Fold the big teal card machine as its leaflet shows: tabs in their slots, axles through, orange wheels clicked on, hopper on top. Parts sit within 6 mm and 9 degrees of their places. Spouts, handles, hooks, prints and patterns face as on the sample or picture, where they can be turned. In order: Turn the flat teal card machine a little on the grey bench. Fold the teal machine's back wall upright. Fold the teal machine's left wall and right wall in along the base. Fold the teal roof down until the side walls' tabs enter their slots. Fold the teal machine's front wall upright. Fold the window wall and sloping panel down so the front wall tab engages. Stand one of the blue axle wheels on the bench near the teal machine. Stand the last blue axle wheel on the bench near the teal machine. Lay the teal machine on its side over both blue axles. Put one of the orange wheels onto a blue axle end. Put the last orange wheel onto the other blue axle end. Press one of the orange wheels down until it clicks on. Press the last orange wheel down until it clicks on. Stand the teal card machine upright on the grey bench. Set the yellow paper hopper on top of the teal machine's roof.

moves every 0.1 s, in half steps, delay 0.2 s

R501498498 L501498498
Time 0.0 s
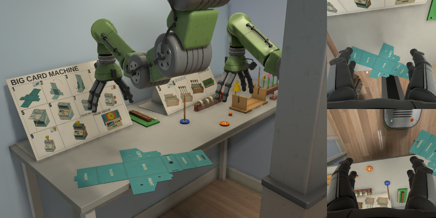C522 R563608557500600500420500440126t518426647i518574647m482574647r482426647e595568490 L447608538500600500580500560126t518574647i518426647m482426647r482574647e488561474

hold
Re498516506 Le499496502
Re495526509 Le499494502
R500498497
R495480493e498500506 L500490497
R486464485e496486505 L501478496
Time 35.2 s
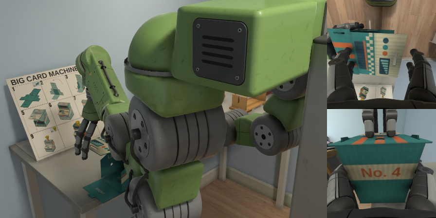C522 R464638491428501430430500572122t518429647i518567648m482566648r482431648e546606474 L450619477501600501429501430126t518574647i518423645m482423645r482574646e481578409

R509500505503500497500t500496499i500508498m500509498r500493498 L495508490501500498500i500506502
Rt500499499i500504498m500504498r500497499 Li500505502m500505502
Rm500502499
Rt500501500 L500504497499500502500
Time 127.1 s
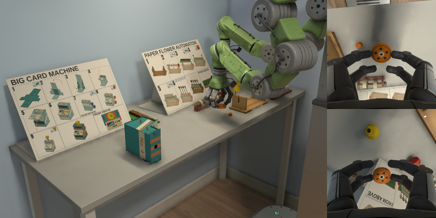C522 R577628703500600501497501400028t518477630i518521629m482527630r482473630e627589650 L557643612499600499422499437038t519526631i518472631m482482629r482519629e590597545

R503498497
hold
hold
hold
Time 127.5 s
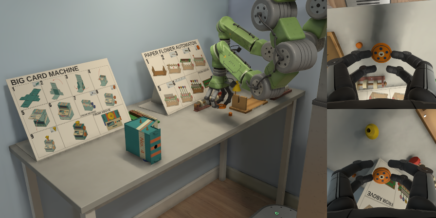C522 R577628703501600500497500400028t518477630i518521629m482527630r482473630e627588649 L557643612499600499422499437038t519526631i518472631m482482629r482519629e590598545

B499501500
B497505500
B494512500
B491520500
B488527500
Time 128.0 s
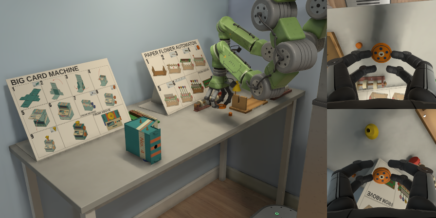C522 R576628702500600500497500400028t518477630i518521629m482527630r482473630e626588647 L556643611499600499422499437038t519526631i518472631m482482629r482519629e590598542

B484534501
B481541501
B479546501
B476551500
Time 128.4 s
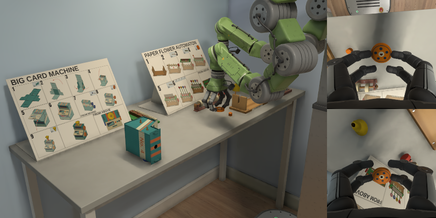C522 R571628689500600500498500400028t518477630i518521629m482527630r482473630e621588632 L551643598499600499422499437038t519526631i518472631m482482629r482519629e584598528

B474554500
B472558500
B471562501
B470564501
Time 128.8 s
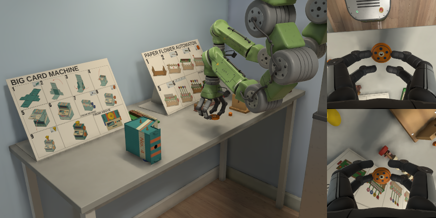C522 R562628666501600500498500400028t518477630i518521629m482527630r482473630e611588609 L542643575499600499422499437038t519526631i518472631m482482629r482519629e575598504

B470565501
B469565501
B469566501
B470564501
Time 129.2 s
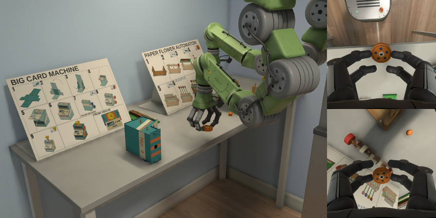C522 R551628637501600500498500400028t518477630i518521629m482527630r482473630e600588580 L531643546499600499422499437038t519526631i518472631m482482629r482519629e564598476

B471562501
B472560500
B474556500
B476551501
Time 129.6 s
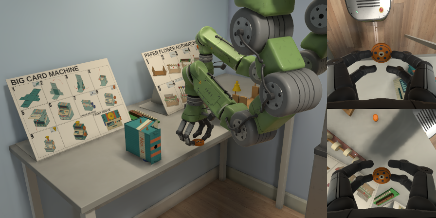C522 R539628609501600500498500400028t518477630i518521629m482527630r482473630e589588553 L520643518499600499423499437038t519526631i518472631m482482629r482519629e553598448

B478546501
B481541500
B484535500
B487528500
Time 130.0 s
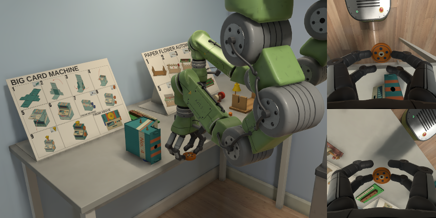C522 R530628587501600501498501400028t518477630i518521629m482527630r482473630e581588532 L511643495499600500423499437038t519526631i518472631m482482629r482519629e545598427

B490521500
B493514500
B496507501
hold
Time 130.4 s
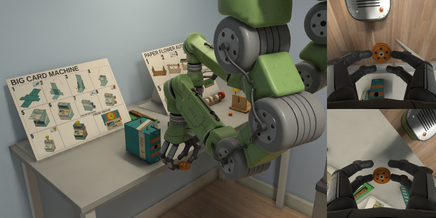C522 R526628575501600501498501400028t518477630i518521629m482527630r482473630e577588522 L507643484499600500423499437038t519526631i518472631m482482629r482519629e541598417

hold
hold
hold
hold
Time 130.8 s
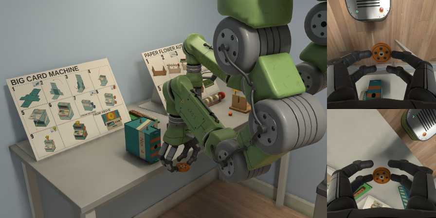C522 R526628575501600500498500400028t518477630i518521629m482527630r482473630e577588521 L507643483499600499423499436038t519526631i518472631m482482629r482519629e541598416

hold
hold
hold
hold
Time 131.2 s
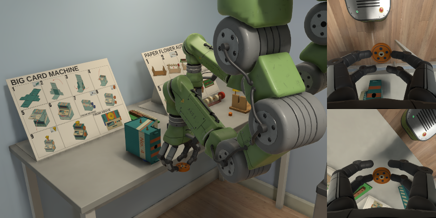C522 R526628574501600500498500400028t518477630i518521629m482527630r482473630e577588521 L507643483499600499423499436038t519526631i518472631m482482629r482519629e541598416

hold
hold
hold
hold
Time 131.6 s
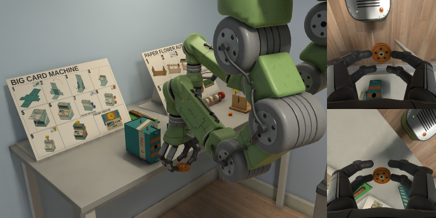C522 R526628574501600500498500400028t518477630i518521629m482527630r482473630e577588521 L507643483499600499423499436038t519526631i518472631m482482629r482519629e541598416

R500488497 L495476509500502500500
R501478496 L486450522500504500500
R501474490 L472438542500506500500
R500474482e500494497 L460440558500508500500e462454568
R498476472 L454442569500510500500
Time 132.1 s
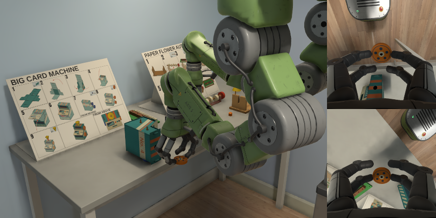C522 R526624573500600501498501400028t518477630i518521629m482527630r482473630e577586521 L504635488499600499421499439038t519526631i518472631m482482629r482519629e538593422

R495480464 L451446574500512500500
R494488455 L452450577502512501500
R494488452 L452450580502510501500
R494488452 L453456581502510501500
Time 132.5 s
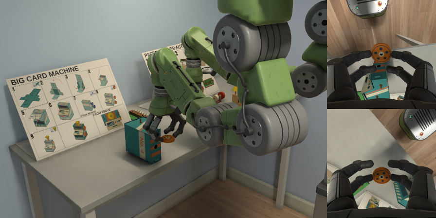C522 R525620566500600501498501400028t518477630i518521629m482527630r482473630e577585517 L493623504499600499416499445038t519526631i518472631m482482629r482519629e529583440

R492488454 L452460583502510501500
R493490457 L449462583502510501500
R493492462 L449466583502510501500
R493496465 L448472582504510501500
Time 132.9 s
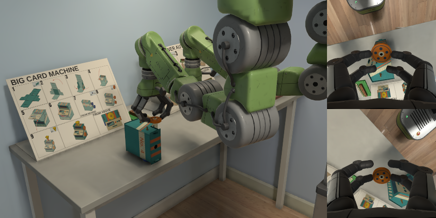C522 R523618557500600501498501400028t518477630i518521629m482527630r482473630e579583511 L483615522500600498413499451038t519526631i518472631m482482629r482519629e519574458

R496500470 L450478579504510501500
R497504479 L459488563503508503500
R500508487 L471498543503506503500
R501506493 L483504522
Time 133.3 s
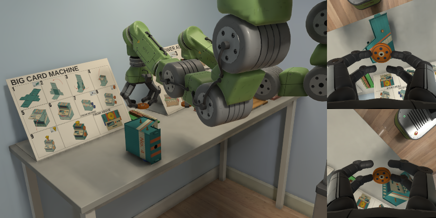C522 R521618551501600501498501400028t518477630i518521629m482527630r482473630e580583508 L473610538500600498409499458038t519526631i518472631m482482629r482519629e510565473

hold
Re512452492 L501500498502500501500
hold
hold
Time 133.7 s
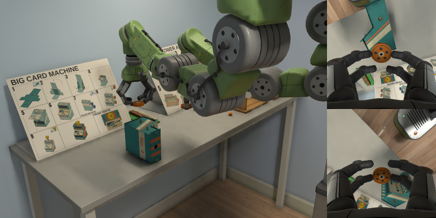C522 R521619550501600500498500400028t518477630i518521629m482527630r482473630e580584508 L470611541499600499409499459038t519526631i518472631m482482629r482519629e508564476

R501500498
hold
hold
hold
hold
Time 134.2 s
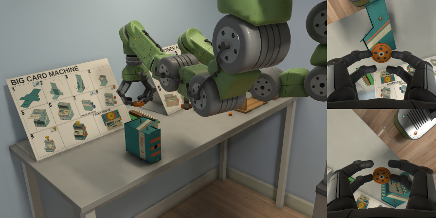C522 R521620550501600500498500400028t518477630i518521629m482527630r482473630e580584508 L470611542499600499409499459038t519526631i518472631m482482629r482519629e508564476

hold
L503500497
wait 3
Li501509496
hold
hold
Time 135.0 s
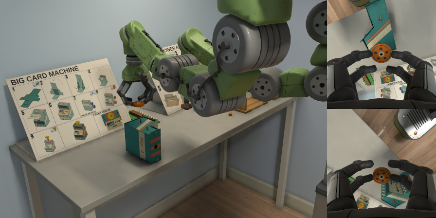C522 R521620550501600500498500400028t518477630i518521629m482527630r482473630e580584508 L471611541499600499409499459038t519526631i518472631m482482629r482519629e508564476

hold
hold
hold
hold
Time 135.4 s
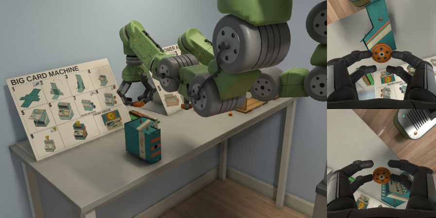C522 R521620550501600500498500400028t518477630i518521629m482527630r482473630e580584508 L471611541499600499409499459037t519527632i518473630m482482629r482519629e508564476

hold
hold
Li501508498
hold
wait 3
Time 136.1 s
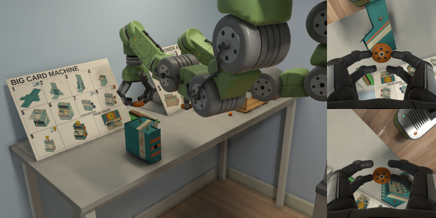C522 R521619550501600500498500400028t518477630i518521629m482527630r482473630e580584508 L471611541499600499409499459038t519527632i518473631m482482629r482519629e508564476

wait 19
Lt500494497i501507498
hold
hold
hold
hold
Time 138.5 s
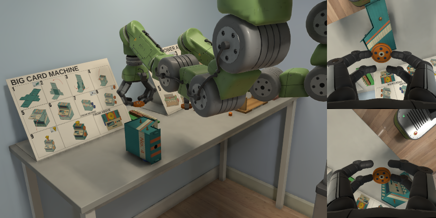C522 R521619550501600500498500400028t518477630i518521629m482527630r482473630e580584508 L471611541499600499409499459037t519526631i518473631m482482629r482519629e508564476

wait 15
L506516500
L507534501
L506544500501500498500
L504542501501500498500
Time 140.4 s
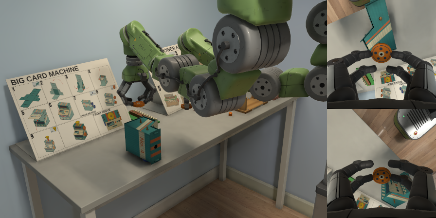C522 R521619550501600500498500400028t518477630i518521629m482527630r482473630e580584508 L471613542499600499409499459037t519526631i518473631m482482629r482519629e509566476

L504540498
L504532498
L503518497
hold
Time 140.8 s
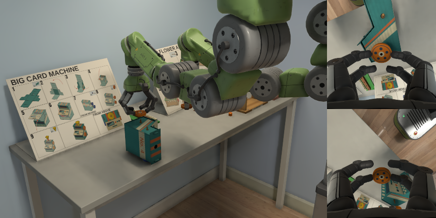C522 R521620550501600500498500400028t518477630i518521629m482527630r482473630e580584508 L472622542500600499409500459037t519526631i518473631m482482629r482519629e509571475

hold
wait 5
Li501508498
hold
hold
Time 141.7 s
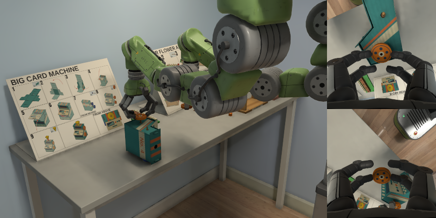C522 R521619550501600500498500400028t518477630i518521629m482527630r482473630e580584508 L472624542500600500409500459038t519526631i518473631m482482629r482519629e509571475

Lt500495498i501508497
hold
hold
hold
hold
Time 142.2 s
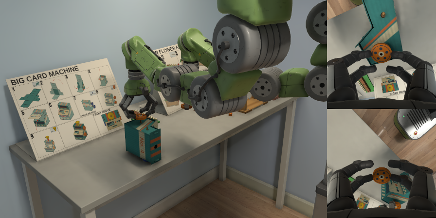C522 R521619550501600500498500400028t518477630i518521629m482527630r482473630e580584508 L472624542500600500409500459038t519526631i518472631m482482629r482519629e509571475

Li501509497
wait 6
Li501509497
Li501509497
L501500498i501509497
L500502497500502497500i501509497
L500502497501502496500i501509497
L500502497i501509497
L501504498i501509497
L503506497i501509497
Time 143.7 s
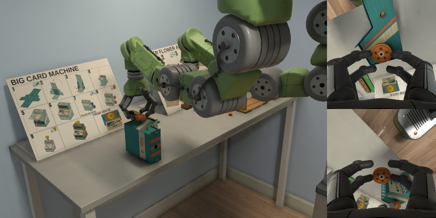C522 R521620550501600500498500400028t518477630i518521629m482527630r482473630e580584508 L472625542502600500409502460038t519526631i518472631m482482629r482519629e508571475

L503506497i501509497
L503508497i501509497
L501506498i501509497
L500504497i501509497
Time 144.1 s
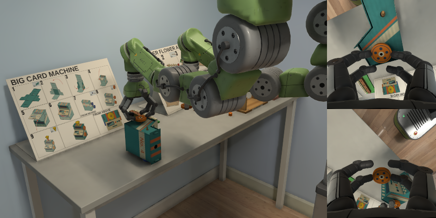C522 R521619550501600500498500400028t518477630i518521629m482527630r482473630e580584508 L472626542502600500409502460038t519526631i518472631m482482629r482519629e508572475

Li501509497
Li501509497
Li501509497
Li501509497
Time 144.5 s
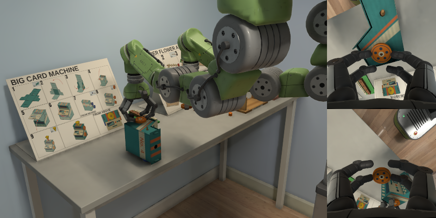C522 R521619550501600500498500400028t518477630i518521629m482527630r482473630e580584508 L472627542502600500409502460038t519526631i518472631m482482629r482519629e508572475

Li501509497
Li501509497
Lt500496499i501509497
Li501509497
Li501509497
Lt500495498i501509497
Li501508497
Li501508497
